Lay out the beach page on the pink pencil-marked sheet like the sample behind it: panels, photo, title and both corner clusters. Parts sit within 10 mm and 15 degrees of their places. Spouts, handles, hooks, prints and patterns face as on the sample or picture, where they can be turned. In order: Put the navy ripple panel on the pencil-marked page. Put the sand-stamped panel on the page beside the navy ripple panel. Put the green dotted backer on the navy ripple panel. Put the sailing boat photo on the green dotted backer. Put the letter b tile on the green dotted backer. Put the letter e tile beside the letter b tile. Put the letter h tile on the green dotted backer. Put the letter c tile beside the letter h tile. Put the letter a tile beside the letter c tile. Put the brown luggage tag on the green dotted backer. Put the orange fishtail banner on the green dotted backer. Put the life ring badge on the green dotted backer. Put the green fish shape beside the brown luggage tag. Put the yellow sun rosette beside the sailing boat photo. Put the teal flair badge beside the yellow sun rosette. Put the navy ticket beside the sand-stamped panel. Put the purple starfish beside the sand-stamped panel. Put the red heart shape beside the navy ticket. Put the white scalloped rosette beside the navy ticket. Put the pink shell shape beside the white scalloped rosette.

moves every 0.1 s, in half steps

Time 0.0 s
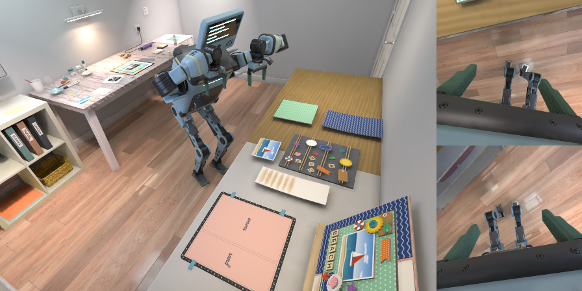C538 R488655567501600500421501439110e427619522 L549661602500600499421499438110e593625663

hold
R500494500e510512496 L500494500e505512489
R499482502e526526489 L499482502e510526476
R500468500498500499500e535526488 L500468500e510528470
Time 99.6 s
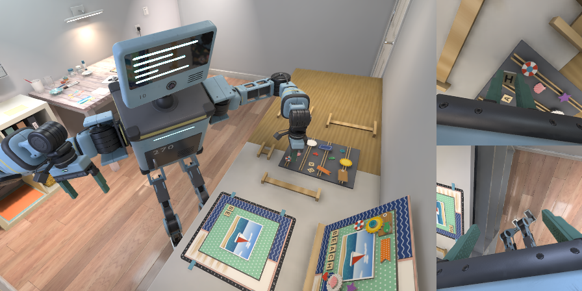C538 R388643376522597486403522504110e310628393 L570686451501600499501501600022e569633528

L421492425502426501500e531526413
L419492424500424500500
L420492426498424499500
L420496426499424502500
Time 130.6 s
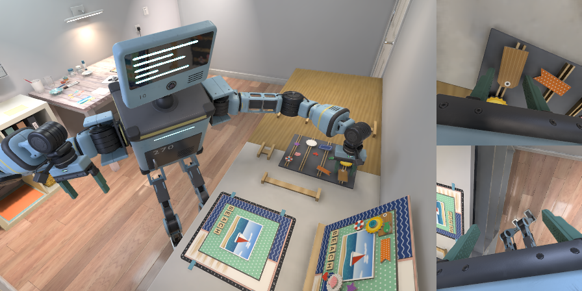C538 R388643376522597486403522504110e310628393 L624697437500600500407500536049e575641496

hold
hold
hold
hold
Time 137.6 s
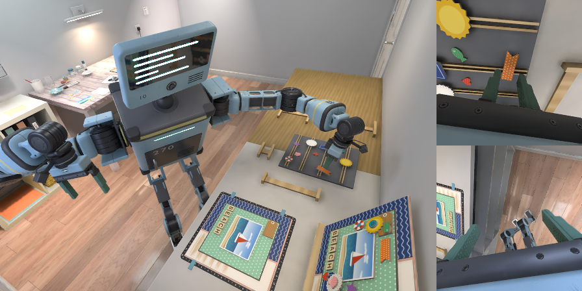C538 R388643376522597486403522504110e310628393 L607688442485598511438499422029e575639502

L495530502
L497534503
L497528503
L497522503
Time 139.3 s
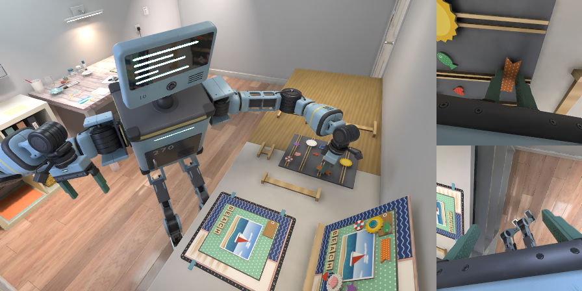C538 R388643376522597486403522504110e310628393 L605696443485598511438499422023e575641503

L483448482498508499500
L464446462496518498500
L442460435494528500500
L424478415491538501500e502498453
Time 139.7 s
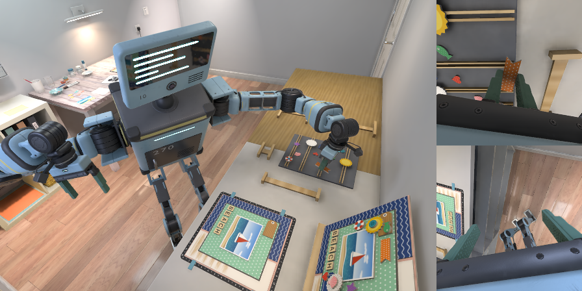C538 R388643376522597486403522504110e310628393 L598685435487599509429497430023e575639500

L417490408492542499500e500496446
L415492407492542499500
L413494406492542499500
L413496406492542499500
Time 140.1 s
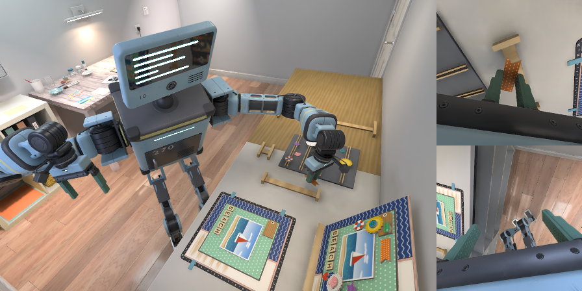C538 R388643376522597486403522504110e310628393 L580683415490599507411495456023e575639487

L414500404492544499500
L416500405494544500500
L415502407494542498500e472500409
L415504407493542497500e467498411
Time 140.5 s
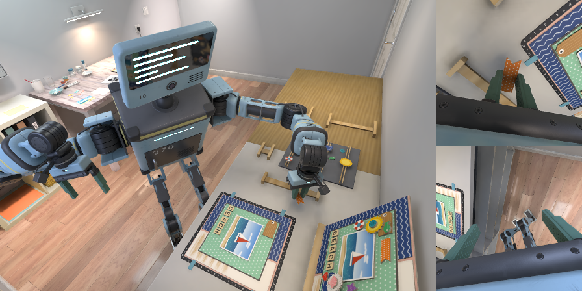C538 R388643376522597486403522504110e310628393 L561683394494600505401494487023e570641467

L415508407493542497500e460498408
L416510405494544498500
L417512408494544498500
L417514408495542496500
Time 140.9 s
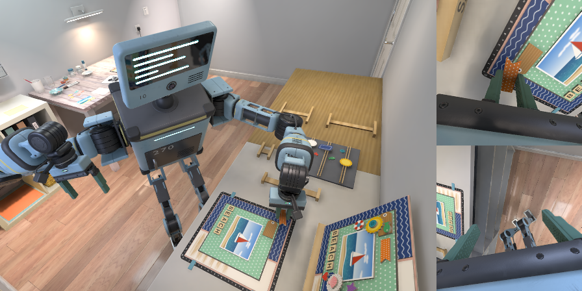C538 R388643376522597486403522504110e310628393 L543685374497600502402496520023e560641448

L418518410495540496500
L425522418495536496500
L451536445497524497500
L476548473496512498500e474516479
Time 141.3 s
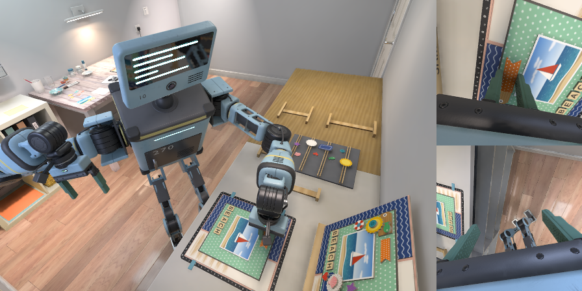C538 R388643376522597486403522504110e310628393 L527691357500600501410500544023e545642432

L495542491498506499500e493514497
L501528498e499510502
L500522500
L499518502
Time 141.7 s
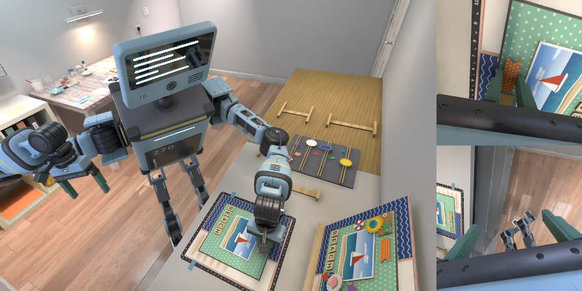C538 R388643376522597486403522504110e310628393 L527698356500600500411501546023e544645431

hold
hold
hold
L500500500500500500506
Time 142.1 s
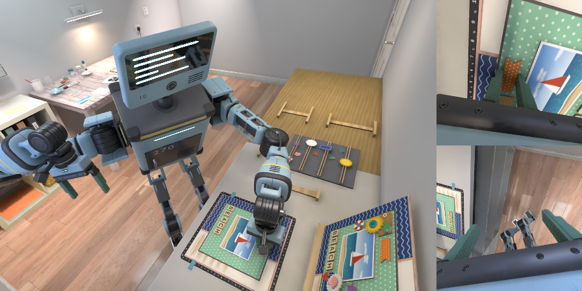C538 R388643376522597486403522504110e310628393 L527699356500600500411500546023e544646432

hold
hold
hold
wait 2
L501482498
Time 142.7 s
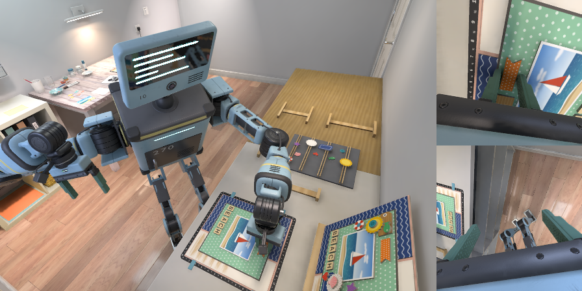C538 R388643376522597486403522504110e310628393 L527699356500600500411500546029e544646432

L501462503
L507444520500498500500
L519440544500496500517
L534450574500496500500
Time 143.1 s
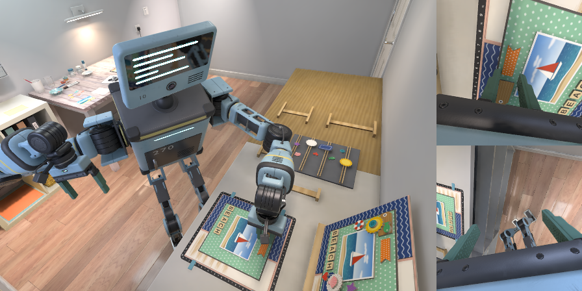C538 R388643376522597486403523504110e310628393 L528689361501600500411501545037e548642435

L543466602499496502500e579490586
L548476615501494503500e578492601
L549480617502494501500
L548484615502494501500
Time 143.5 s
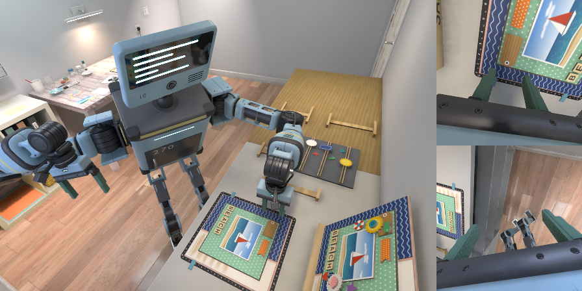C538 R388643376522597486403523504110e310628393 L538682384500600499409501542046e565640456

L546490614502494501500
L548492617502494501500
L548494617502494501500
L549498617502494501500
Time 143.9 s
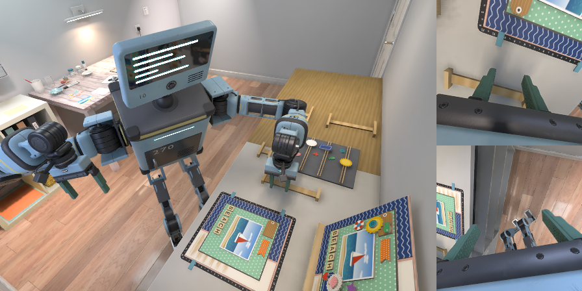C538 R388643376522597486403523504110e310628393 L548680408500600499407501538046e574640480

L548502617502494501500
L548506617502494501500
L548508615500494500500
L546514614500494500500
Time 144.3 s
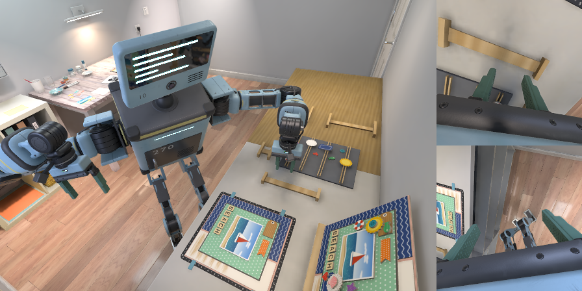C538 R388643376522597486403523504110e310628393 L559681434500600499406501533046e574637509

L547516612502494501500
L546518609502494501500
L542518599500494500500e456474603
L530516575e462482571
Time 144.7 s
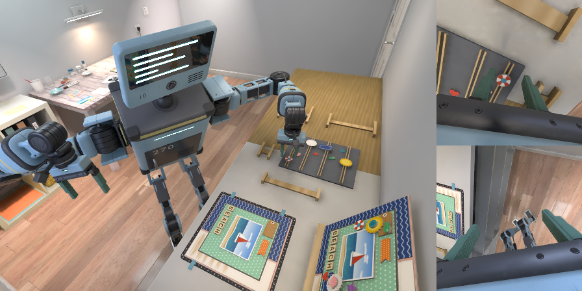C538 R388643376522597486403523504110e310628393 L569685457500600499404501529046e566631534

L519510549500498500500e475492541
L510504523
L504502506
hold
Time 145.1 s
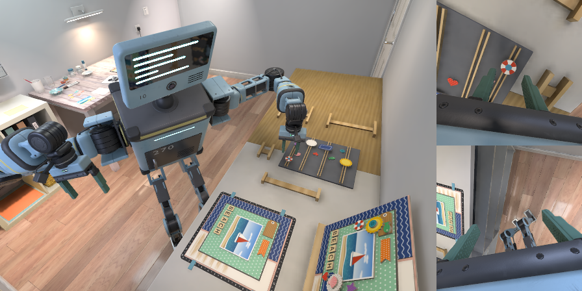C538 R388643376522597486403522504110e310628393 L571686463500600499404501528046e562630541

hold
L500512500
L500524500
L500532500502500501500
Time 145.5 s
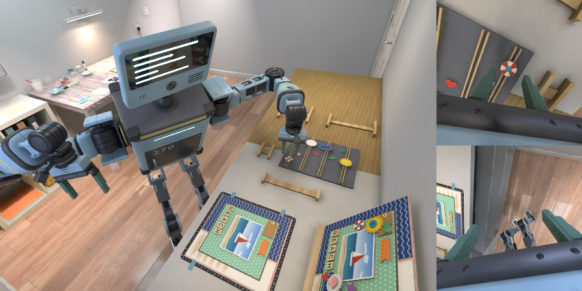C538 R388643376522597486403522504110e310628393 L571689463500600499404501528046e562630540

L503532499
L503528499
L500522500
L500516500
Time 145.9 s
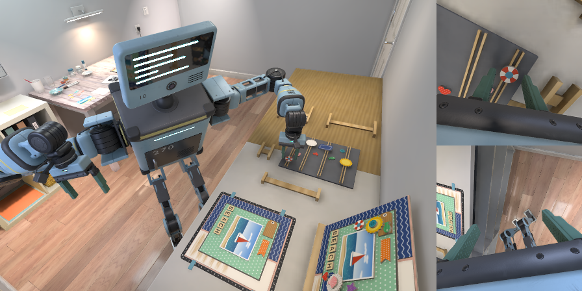C538 R388643376522597486403522504110e310628393 L572695463500600500404500528046e563630539

L500514500
hold
hold
L500500500
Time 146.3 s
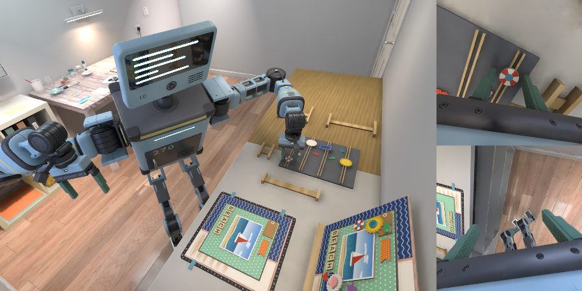C538 R388643376522597486403522504110e310628393 L572697463500600500404500528046e563630539

L500500500500500500481
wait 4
L500500500500500500495
hold
hold
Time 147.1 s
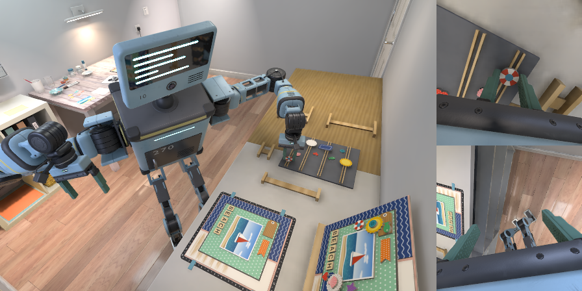C538 R388643376522597486403522504110e310628393 L572697463500600500404500528032e563630539

L500482500
L497462497
L486446477500502500500
L469444453500504500500
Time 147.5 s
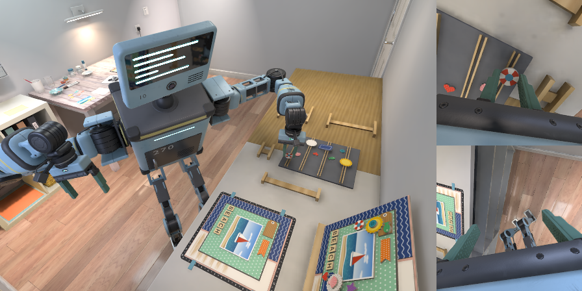C538 R388643376522597486403522504110e310628393 L570688460500600499404500529032e564630538

L451460424500506500500
L438478403500506500500
L432488392500508500500
L428492391500508500500e535522372
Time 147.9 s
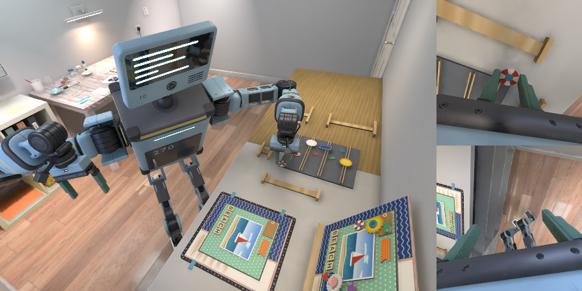C538 R388643376522597486403522504110e310628393 L556683439500600500406500534032e572636518

L427496393499506502500
L428500395500506500500
L427506393500508500500
L426508394498508499500
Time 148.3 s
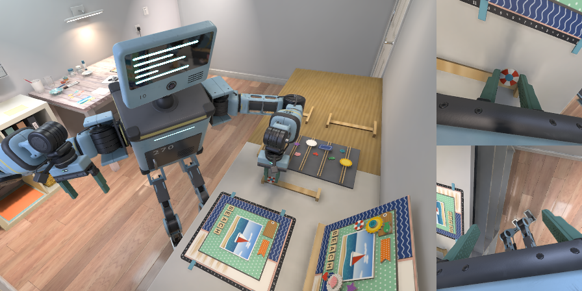C538 R388643376522597486403522504110e310628393 L540684416500600500408500539032e575640488

L424512394497508501500e474512373
L426516396499508502500e464510377
L427518399500508500500e456510385
L434524408498506499500
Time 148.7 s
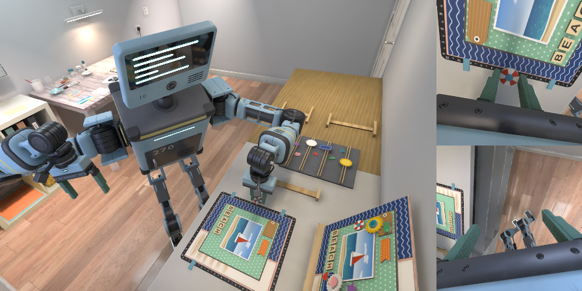C538 R388643376522597486403522504110e310628393 L524687394500600501410500544032e567643461

L454538438
L476552469497502501500
L492546488
L499530497
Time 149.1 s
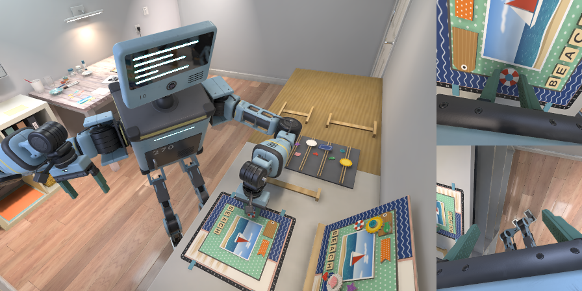C538 R388643376522597486403522504110e310628393 L519696387500600499411500545032e562648452

L499522502
L502518501
L502510501
hold
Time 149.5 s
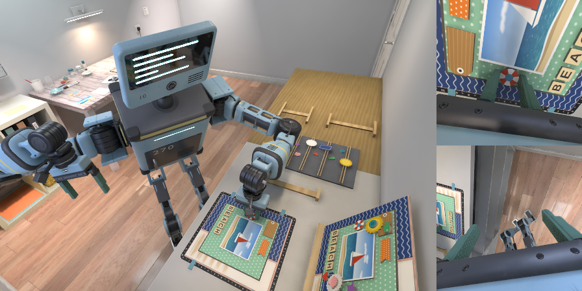C538 R388643376522597486403522504110e310628393 L519699388500600499411500545032e561649453

hold
hold
L500500500500500500510
L500500500500500500506
hold
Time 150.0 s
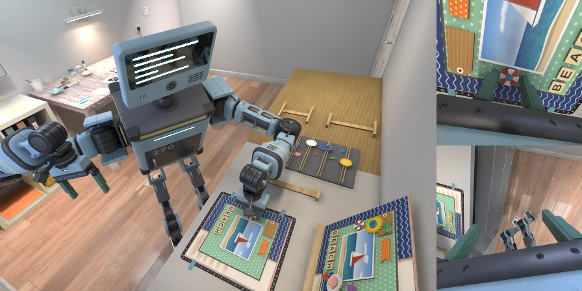C538 R388643376522597486403522504110e310628393 L519699388500600499411500545038e562649453

hold
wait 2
L500482500
L504462502
L517446511500490500500
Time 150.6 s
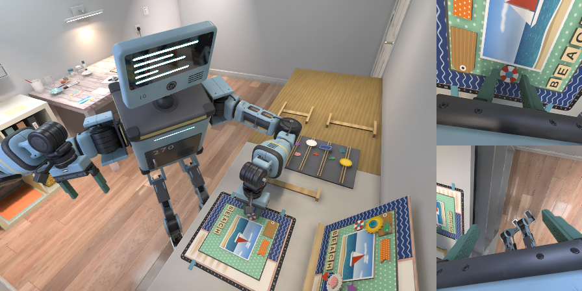C538 R388643376522597486403522504110e310628393 L520695388500600499411500545038e562648453

L537442526500478500492
L565452546500462500500e536470560
L588468564502450501500
L598478572502442501500
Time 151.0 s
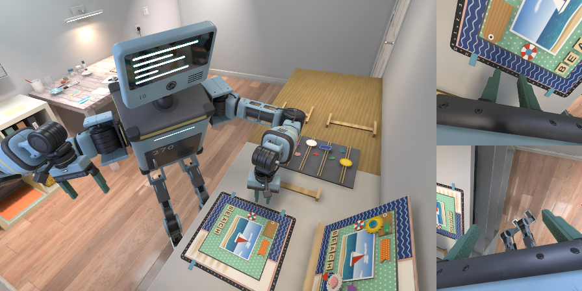C538 R388643376522597486403523504110e310628393 L533685397500600499402500521030e569642465

L600482573500440500500
L598486572501442498500
L600488573503442499500
L600490573502440501500e512482598
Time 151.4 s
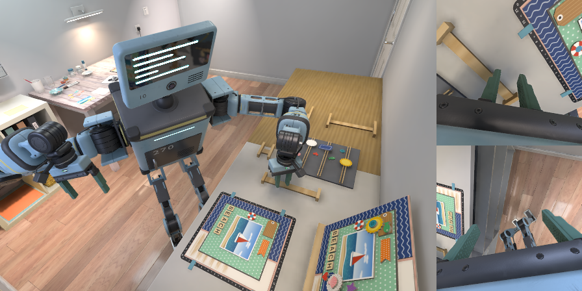C538 R388643376522597486403523504110e310628393 L554682413500600499403500476030e574640486

L600494573500440500500e505482593
L602496574500442500500e499486586
L602500574500442500500e495486576
L600504573501440498500
